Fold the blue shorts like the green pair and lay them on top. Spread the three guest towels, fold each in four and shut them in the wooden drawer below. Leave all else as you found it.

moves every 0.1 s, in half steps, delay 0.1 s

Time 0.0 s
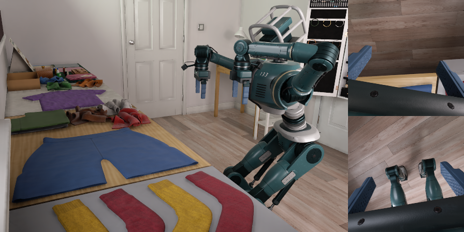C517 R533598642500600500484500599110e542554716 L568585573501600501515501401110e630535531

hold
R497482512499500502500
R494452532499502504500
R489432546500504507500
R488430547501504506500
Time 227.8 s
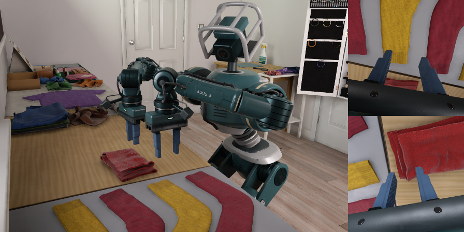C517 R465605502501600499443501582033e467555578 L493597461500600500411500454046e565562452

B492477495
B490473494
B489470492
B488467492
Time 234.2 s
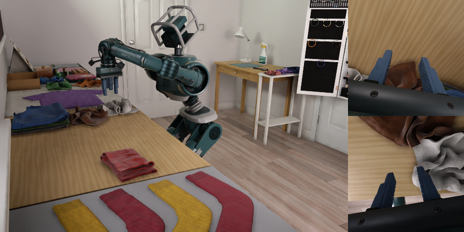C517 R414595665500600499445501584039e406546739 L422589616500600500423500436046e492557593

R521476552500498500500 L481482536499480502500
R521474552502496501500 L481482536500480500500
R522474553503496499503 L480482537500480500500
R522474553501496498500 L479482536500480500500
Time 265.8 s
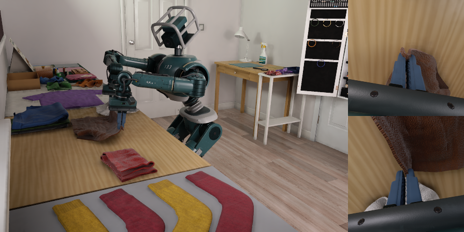C517 R416620653485599496405485473005e404563728 L440616571486599495406485469004e522574582

R489448498497494508500e508466506 L502472501497502508500
R487448498497494512500 L501466503495498511500
R484448499496496514500 L499458502496496514500
R483448501496496514500 L499452502496494514500
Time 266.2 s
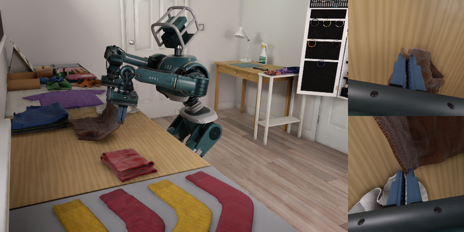C517 R413608652479597493407478469005e406557729 L440609571480598493407478469004e524573582

R483448501496494514500 L499448504496494514500
R483448501496494514500 L498444506495494516500
R483448503496494514500 L498440506493494514500
R483448503496494514500 L498440506494494513500e511484502
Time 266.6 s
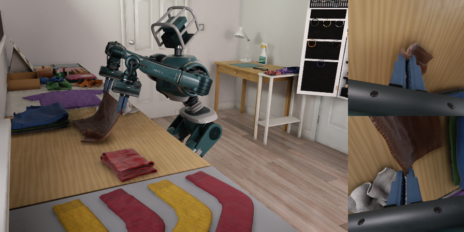C517 R410597652469594489412467467005e407551731 L440597572469594488412467467004e528571582

R483448503496494514500 L497442508496494514500e512480503
R484448502494496513500 L499446509496496514500e508486503
R485448505493496514500 L499448509494496513500
R484450506493496514500e508472520 L499448509494496513500
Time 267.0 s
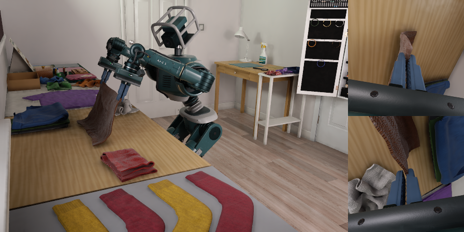C517 R406585653460590483417457465005e409545734 L440585574461591483417457465004e529567582

R485450509494496513500 L497448512493496514500
R486450510495496511500 L497450515493496514500
R487450513495496511500 L497450515494496513500
R486448515494496513500 L496450517494496513500
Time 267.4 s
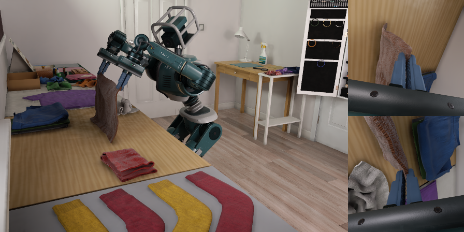C517 R403574655453585478422448464005e410540739 L439573577453585478422448465004e530565583

R485448516496496514500 L495448518494496513500
R486450517496496514500 L496450521494496513500
R486452517494496513500 L496452521494496513500
R487450520494496513500e508480532 L496450521494496513500
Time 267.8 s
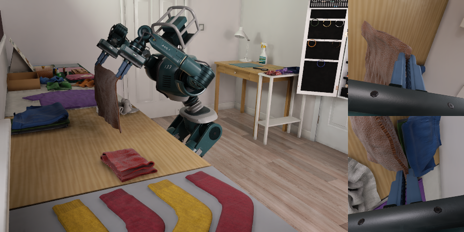C517 R400563659445579473430439464005e411536744 L439562581446579472429439465004e529562583

R488454518494496513500 L496454521494496513500
R492470512 L498470513496496509500
hold
R498500499
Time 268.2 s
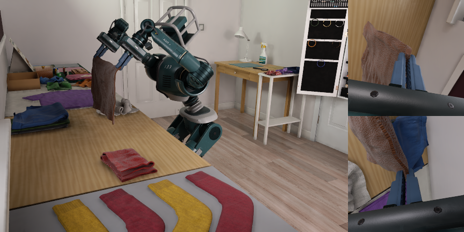C517 R398555662441574469435433465005e412533750 L438554585441574468434433465004e528560584

hold
hold
L500500500
hold
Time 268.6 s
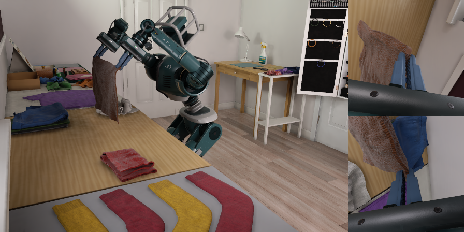C517 R398555662441574469434433465005e412533750 L438554585441574468434433465004e528560584

hold
hold
hold
hold
